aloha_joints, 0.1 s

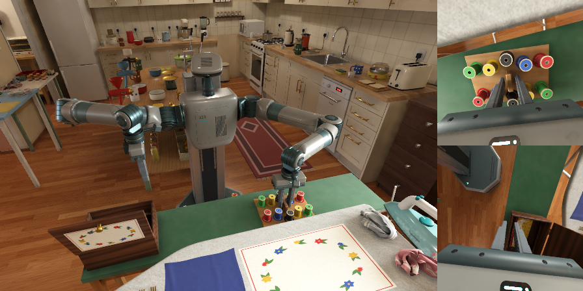R joints 143 63 -121 119 -63 94 -40, 455 -367 1036, 0 1 -100, 100 1 0, 20. L joints 90 40 -89 106 90 -91 59, 591 195 834, 0 0 -100, -13 -99 0, 30. Torso joints 575. Base. Camera 1237 -273 1633, -81 22 -54, 28 96 -3
[1.568, 0.695, -1.552, 1.846, 1.569, -1.587, 1.022, 0.23, 2.488, 1.106, -2.107, 2.080, -1.094, 1.645, -0.697, 0.15, 0.575, 0.000, 0.000, 0.000]

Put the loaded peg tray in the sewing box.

[1.569, 0.694, -1.552, 1.845, 1.571, -1.589, 1.022, 0.00, 2.488, 1.106, -2.107, 2.080, -1.094, 1.645, -0.697, 0.15, 0.575, 0.000, 0.000, 0.000]
